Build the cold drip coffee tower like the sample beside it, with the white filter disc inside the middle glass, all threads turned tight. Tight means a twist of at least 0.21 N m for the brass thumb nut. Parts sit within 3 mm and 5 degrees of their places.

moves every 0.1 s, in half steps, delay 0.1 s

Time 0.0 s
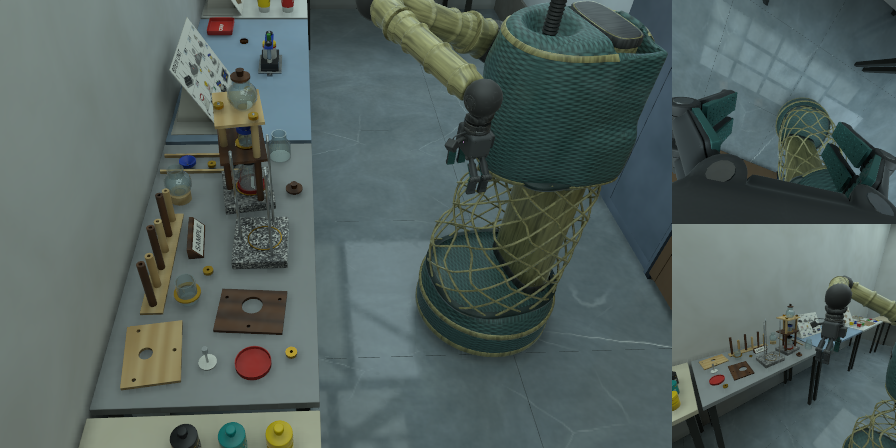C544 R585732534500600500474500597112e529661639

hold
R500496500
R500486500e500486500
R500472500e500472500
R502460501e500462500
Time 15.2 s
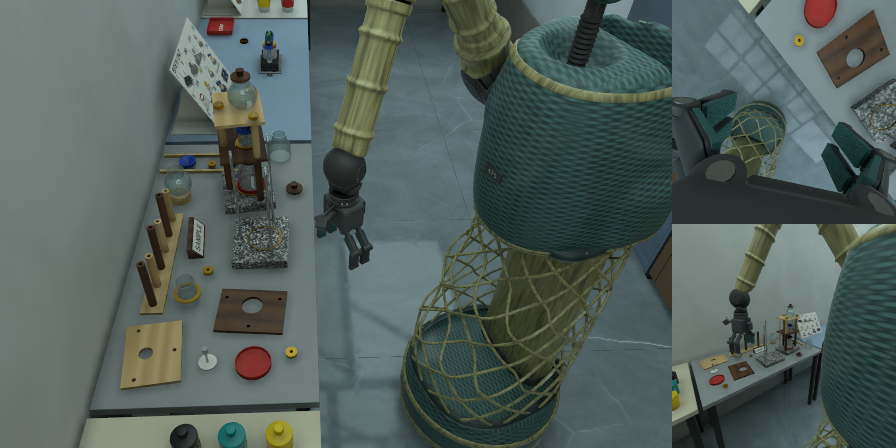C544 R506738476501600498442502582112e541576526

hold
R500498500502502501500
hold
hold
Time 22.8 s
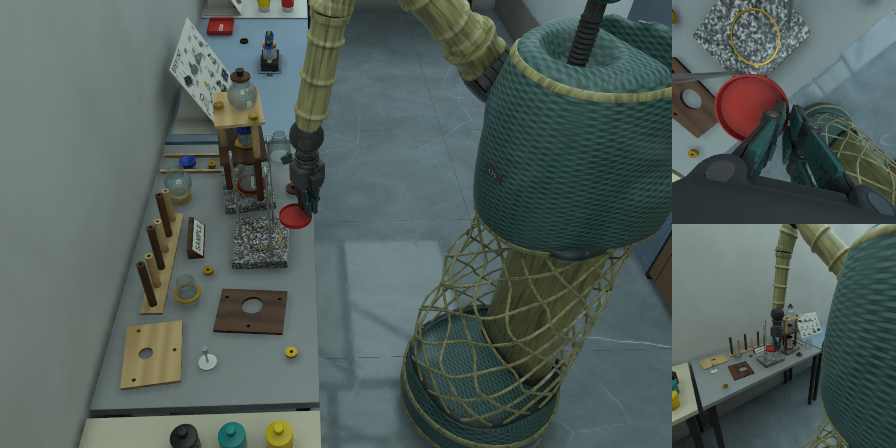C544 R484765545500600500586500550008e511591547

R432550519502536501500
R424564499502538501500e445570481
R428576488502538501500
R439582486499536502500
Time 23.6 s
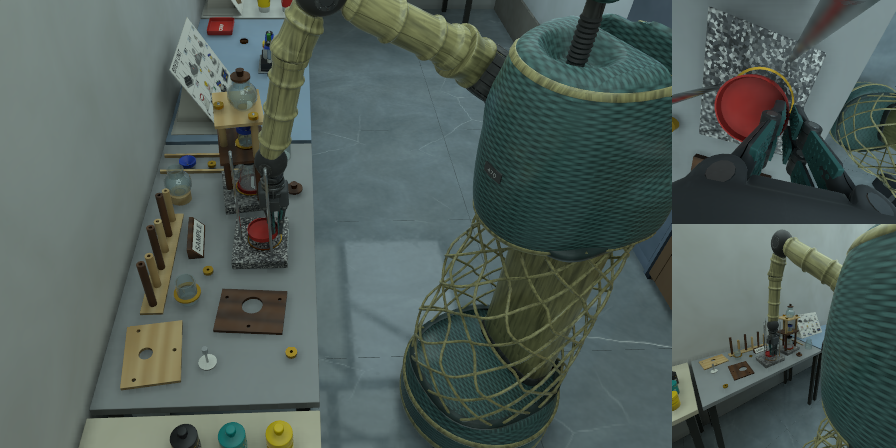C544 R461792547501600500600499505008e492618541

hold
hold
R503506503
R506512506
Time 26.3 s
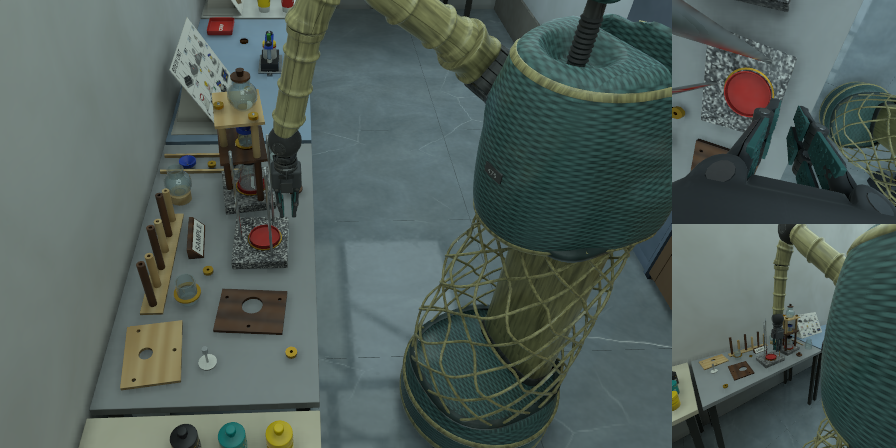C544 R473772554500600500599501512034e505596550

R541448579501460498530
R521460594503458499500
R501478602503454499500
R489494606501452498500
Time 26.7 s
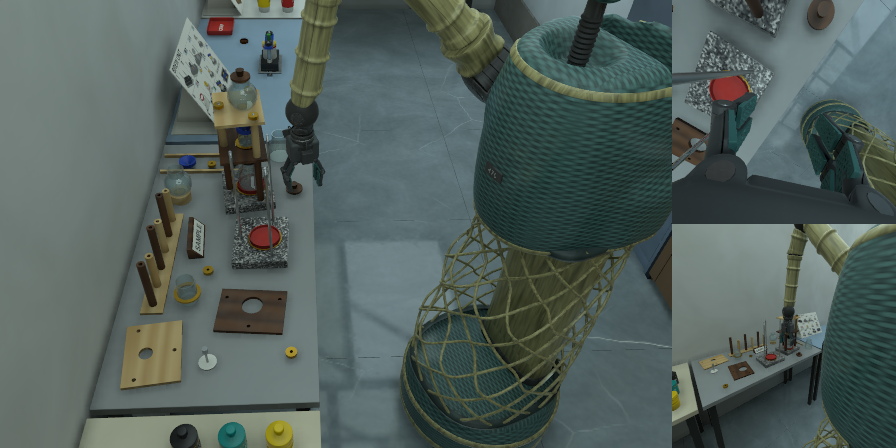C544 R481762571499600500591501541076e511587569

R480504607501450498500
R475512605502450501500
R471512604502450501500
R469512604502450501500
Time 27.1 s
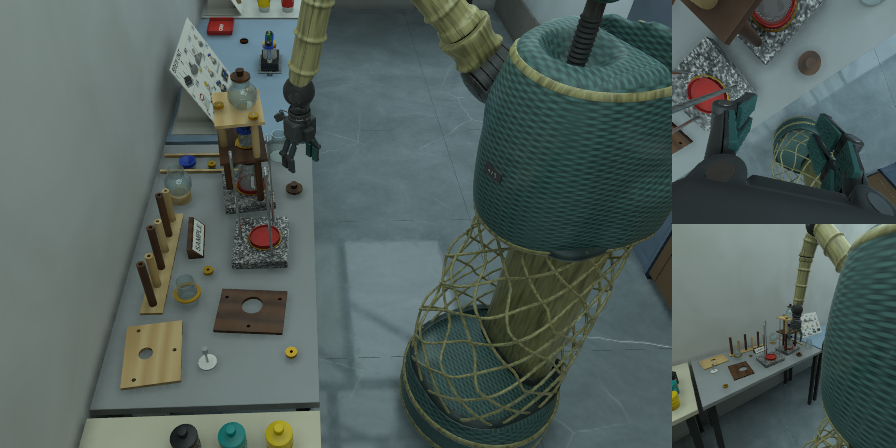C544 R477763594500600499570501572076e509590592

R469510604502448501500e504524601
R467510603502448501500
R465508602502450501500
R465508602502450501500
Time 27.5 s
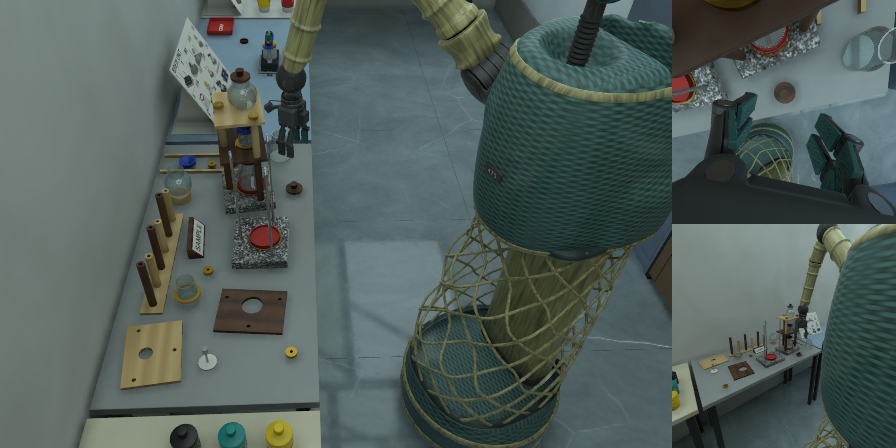C544 R470766617500600499537501593076e511595615

R466508600502452501500
R468512601502454501500
R468516601502456501500
R466520598502458501500
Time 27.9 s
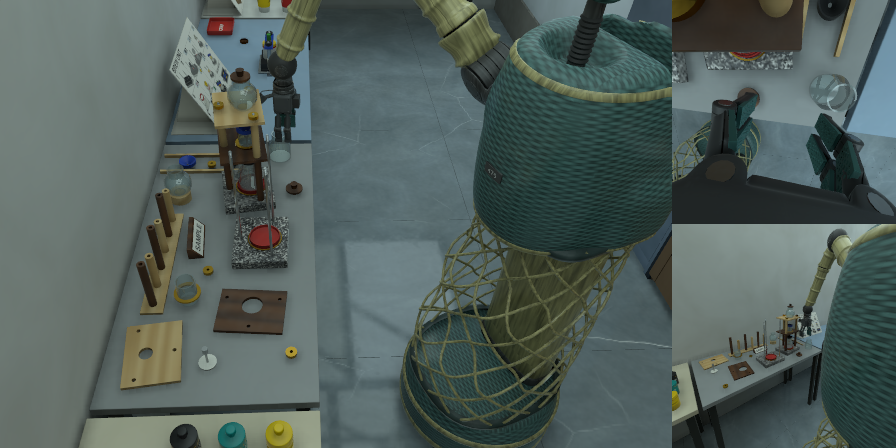C544 R462769641501600499497501600076e516604636

R468526586499462502500
R475534572499470502500
R486538548502478501500e500548544
R492536525502484501500e493538525
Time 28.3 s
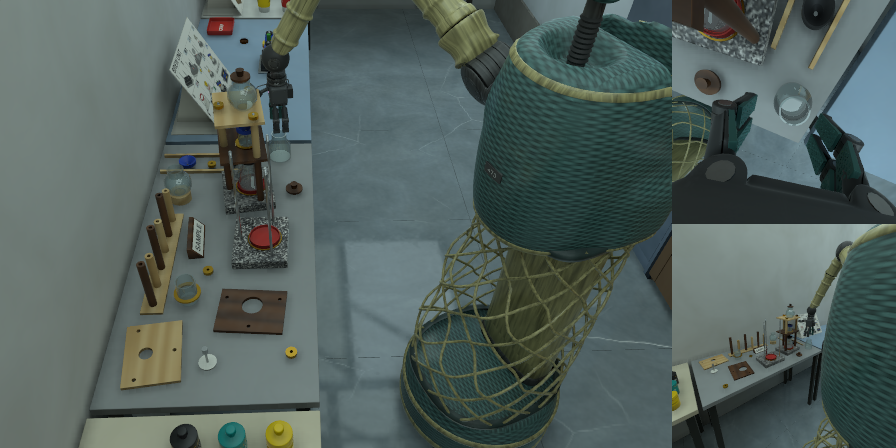C544 R456775657501600499475502597076e519616651

R496522505e492522510
R501504496502498501500e495508502
hold
hold
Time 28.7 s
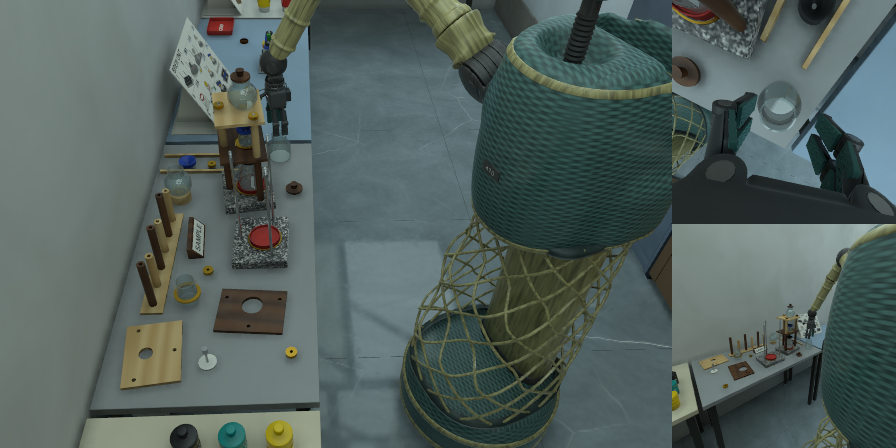C544 R455780659501600499470501595076e518617651

hold
hold
R504496493
R505496491
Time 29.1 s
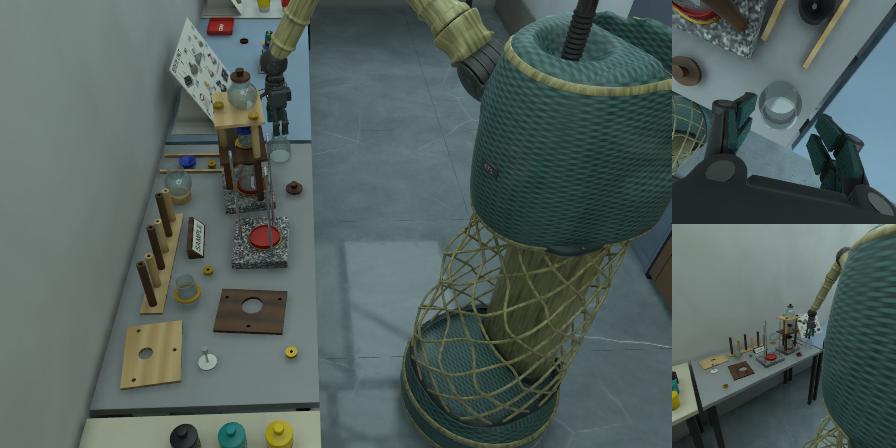C544 R455779659501600499470501595076e518615650

R503496491
hold
hold
hold
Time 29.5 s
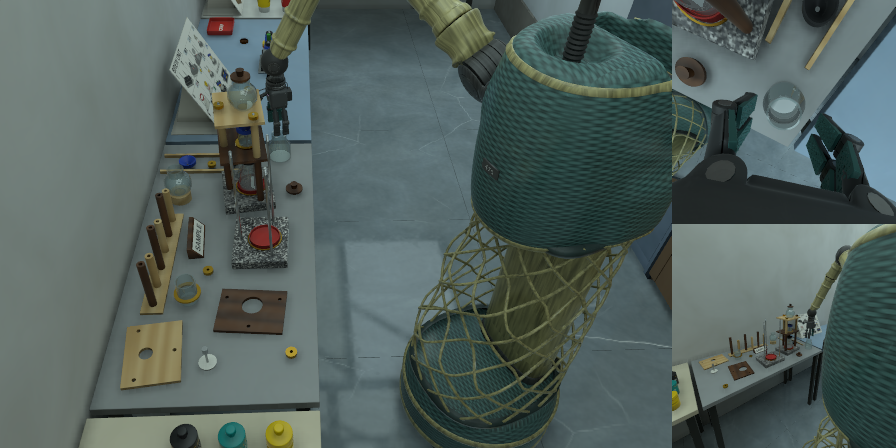C544 R456778657501600500470500595076e517615650

hold
R500520500
R501536498499500502500
R498546499
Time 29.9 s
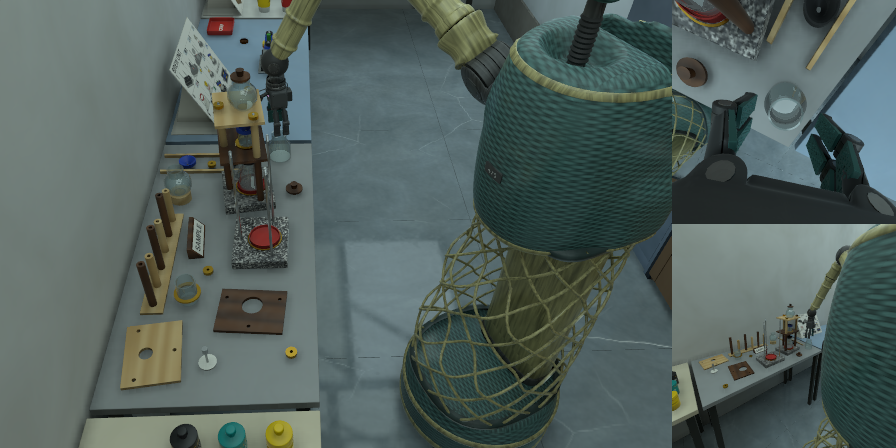C544 R456780656501600500470500595076e516619651

R499540502
R501524498
R502510494
R504500493
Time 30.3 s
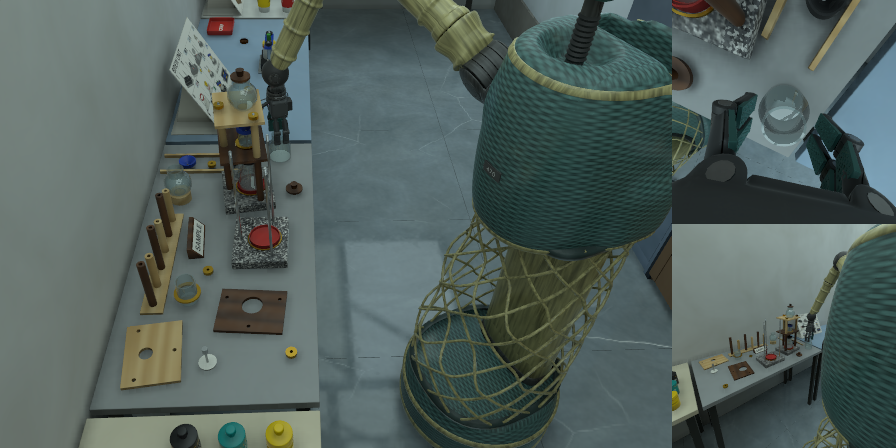C544 R456788657500600499470501595076e513623651

hold
hold
R503494492502498501461
R502496494
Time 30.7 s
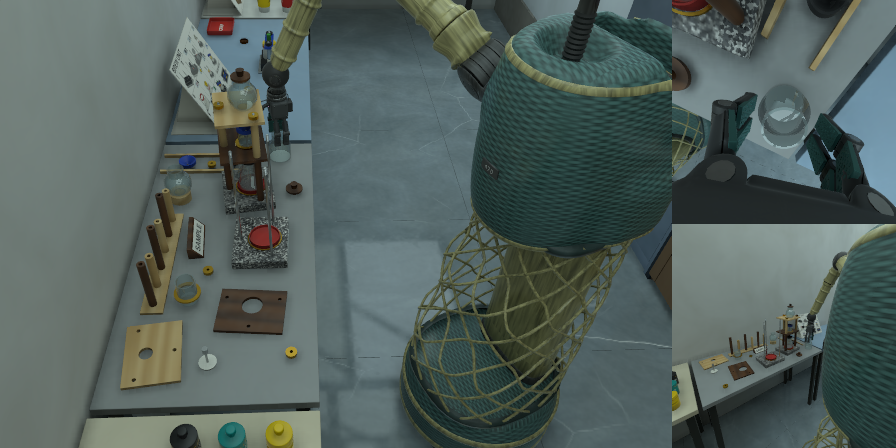C544 R456788657500600500469500595076e512621649

R501498496500500500500
hold
hold
hold
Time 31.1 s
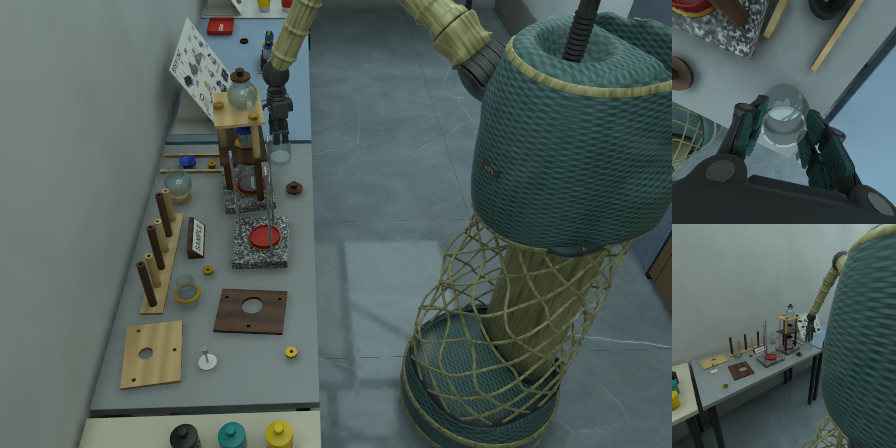C544 R456788656500600500469500595049e513621650

hold
hold
hold
hold
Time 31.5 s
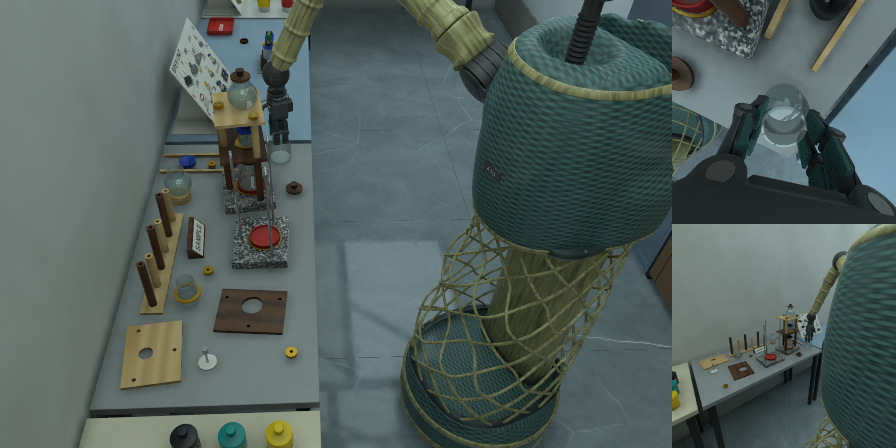C544 R456788656500600500469500595049e513623651

hold
R500504506
R499506510
R499506508
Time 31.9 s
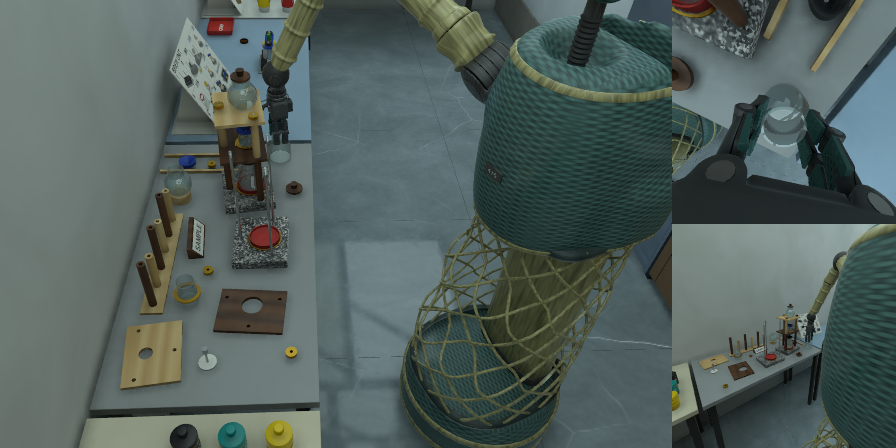C544 R456788657500600500469500595049e513624652

R501508504
hold
hold
R501494503
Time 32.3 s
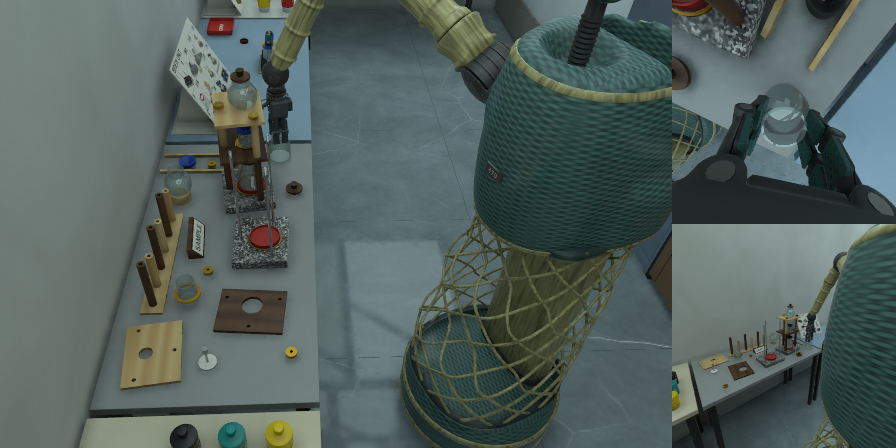C544 R456788657500600500469500595049e513624652

R502476501
R504448493
R510424482
R524416462
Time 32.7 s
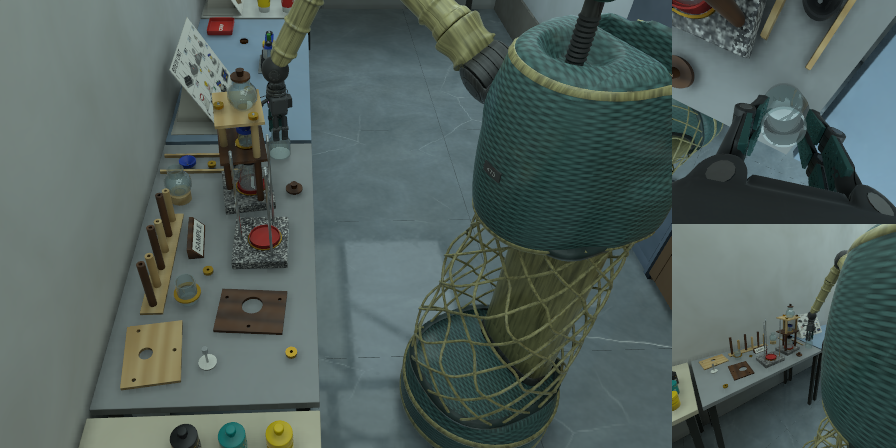C544 R456782658500600499469501595049e517616650

R536420438e528434467
R545432418e521442463
R551442405e514452460
R554454398e505464460
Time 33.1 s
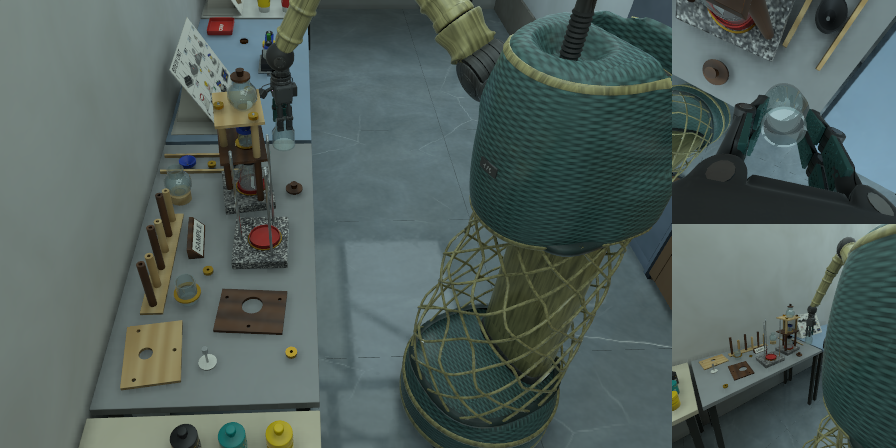C544 R463767646500600499470501595049e522598637

R550464397e500474462
R544472397e496482467
R539478397e494486468
R534482402e491492463
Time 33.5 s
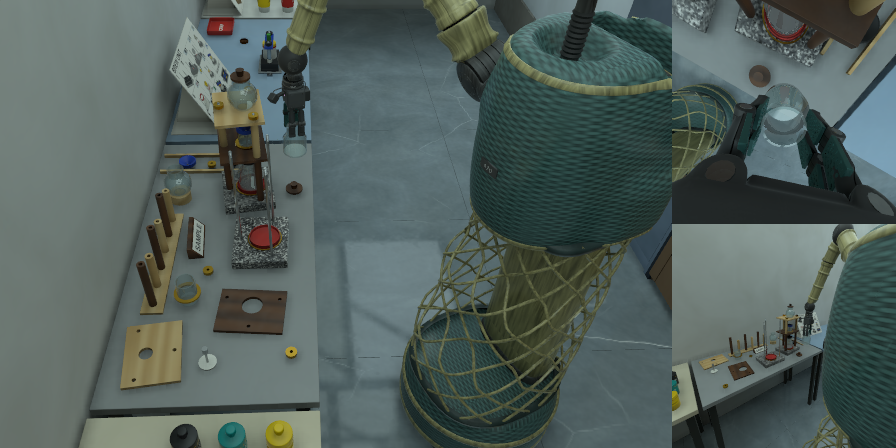C544 R474759624499600500469499595049e522588620

R525486407e493488458
R516488410e492486449
R510490410e493482439
R505486400e495482433
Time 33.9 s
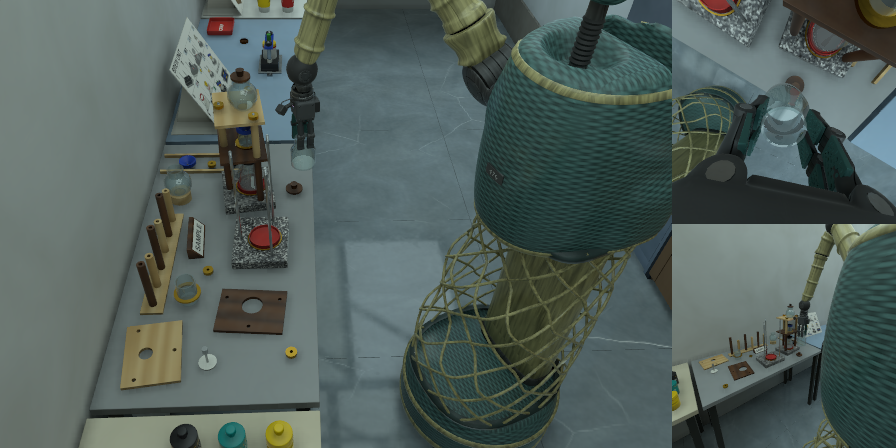C544 R479755602500600500469500595049e520584605

R506480390e497484427
R505480386e495488427
R501486386
R493496392
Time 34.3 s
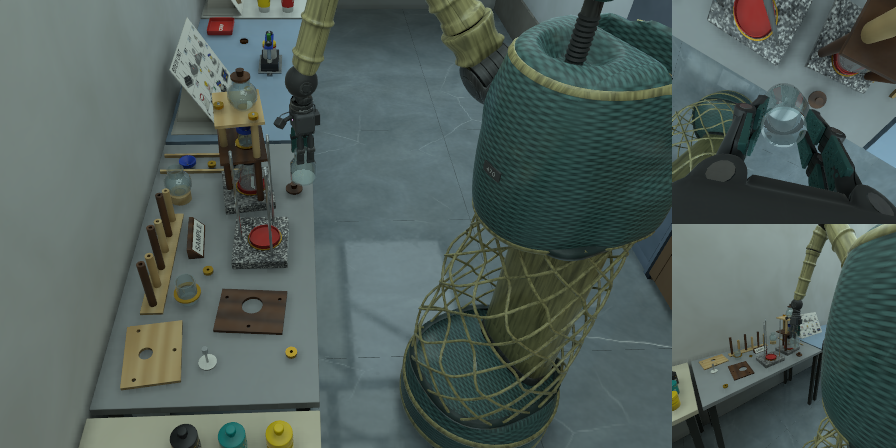C544 R480752579500600500470500595049e519580587

R486512400
R476526409
R463536418
R437540436
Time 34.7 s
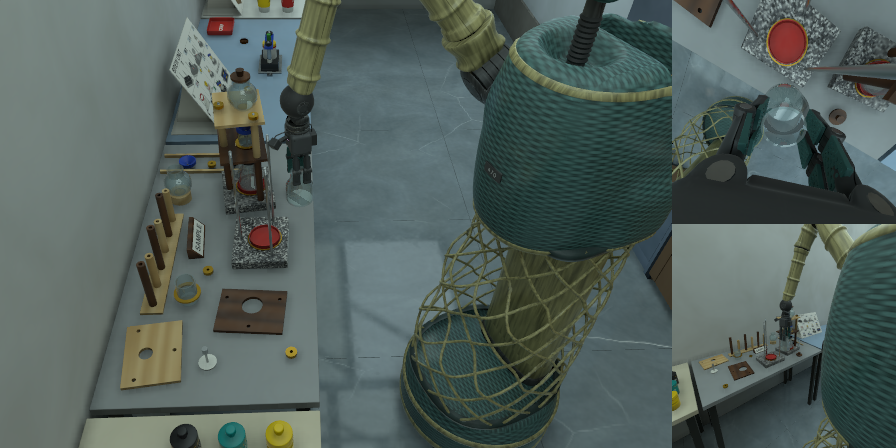C544 R476755558500600500470500595049e513585571

R417542459
R408546477
R415550488
R441548495
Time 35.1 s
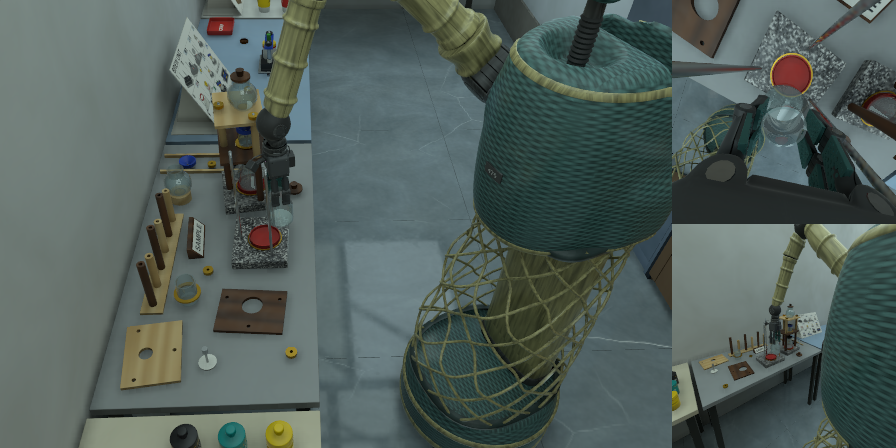C544 R459765550501600500469500595049e501598568

R465544497
R485526499
hold
hold
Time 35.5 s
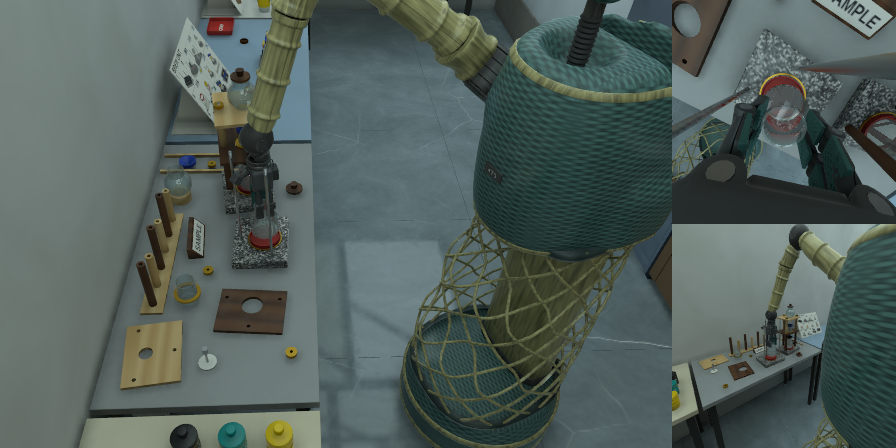C544 R452773549500600500470500595049e496604567

hold
hold
hold
R499496497
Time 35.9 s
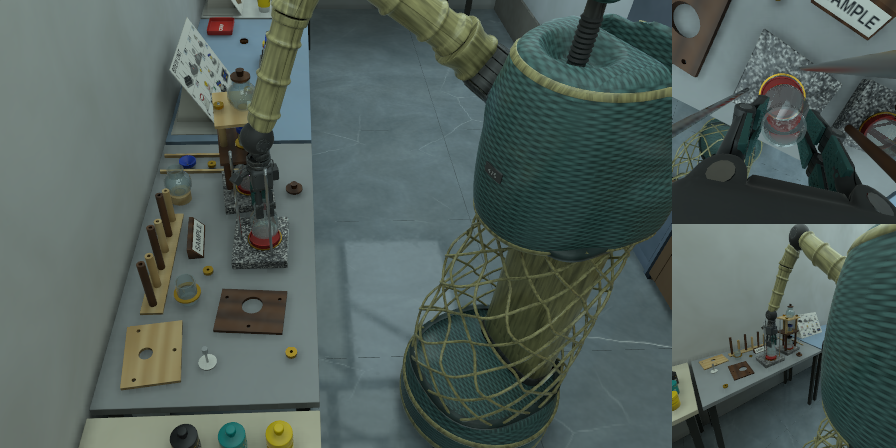C544 R453773549500600500470500595049e496604567

hold
hold
R501498498
hold
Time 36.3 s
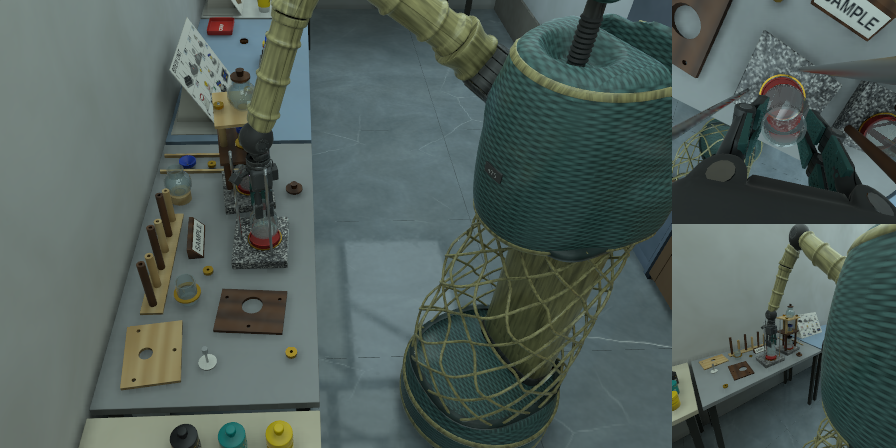C544 R452773549500600500470500595049e496604567

hold
R501508496
R503518492
R500524494
R499522497
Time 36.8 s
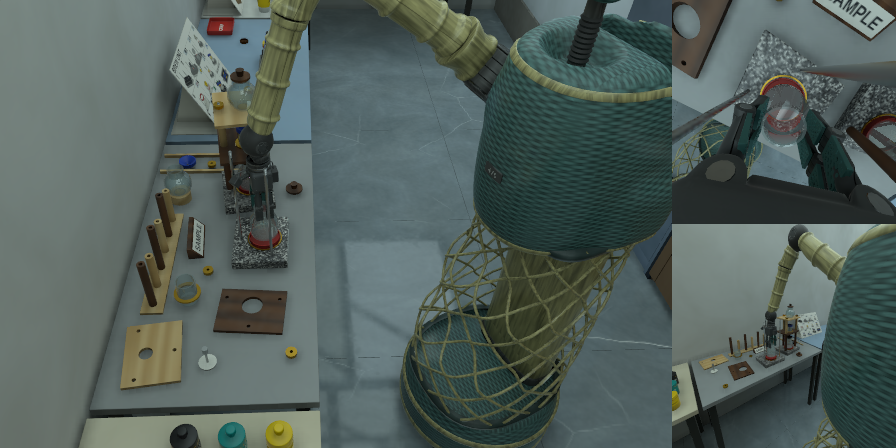C544 R452775548500600500470500595049e494607566

R500514500
R502508501
hold
hold
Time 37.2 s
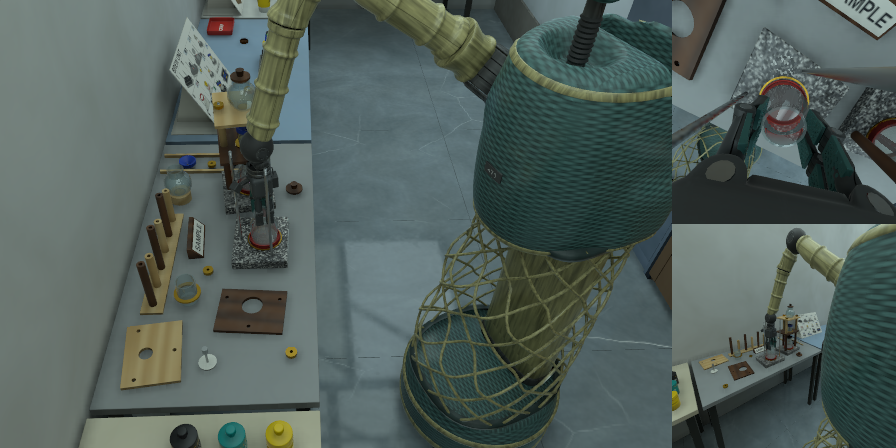C544 R452778548500600500470500595049e493609565

R500502500500500500519
hold
hold
R501500498
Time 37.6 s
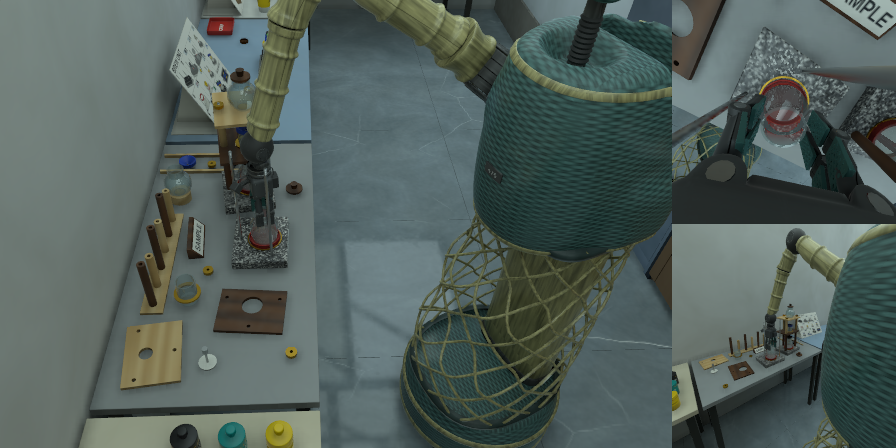C544 R452779548500600500470500595069e493609565

hold
hold
hold
R500468500
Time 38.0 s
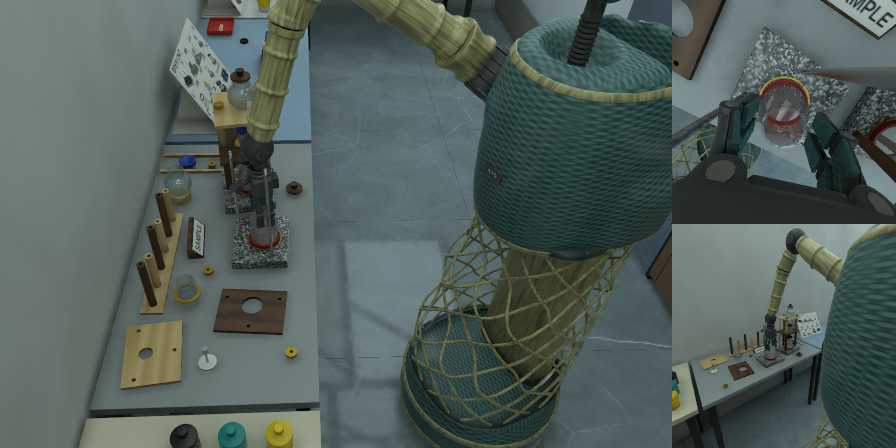C544 R452779548500600500470500595068e493609565

R500436500
R501414503500494500500
R502404505500488500500e548438546
R496398511500484500500
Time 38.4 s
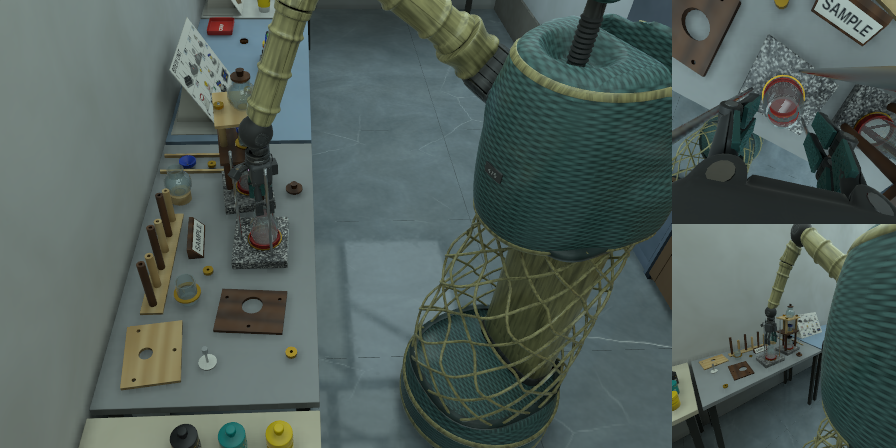C544 R452762548499600500465500594068e502597571

R494396519501482498500
R493394527501482498500
R490394530501482498500
R488398536500480500500
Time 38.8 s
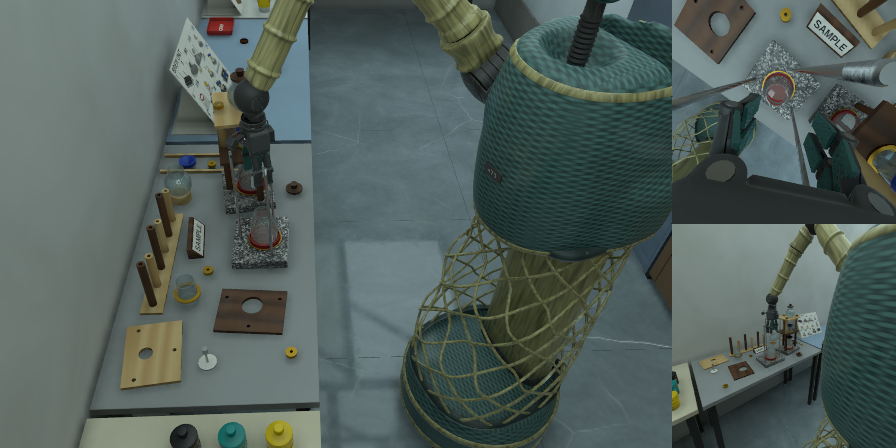C544 R450739554500600500453500588068e514584585

R484400541500478500500
R482404547501478498500
R478408552503478499500
R474410559502478501500
